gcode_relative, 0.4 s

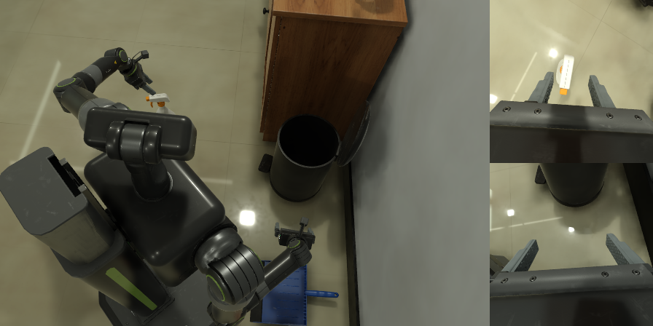R 430 -165 260, 47 45 -76, 65 -75 -4, 110. L 370 647 341, 40 -23 -89, -37 -93 8, 56. Camera -46 -358 1649, 33 33 -89, 76 -65 4

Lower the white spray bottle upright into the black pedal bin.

T2 G91 G1 X-5.1 Y13.5 Z-20.0 A2.9 B-2.2 C-3.4 S56.0
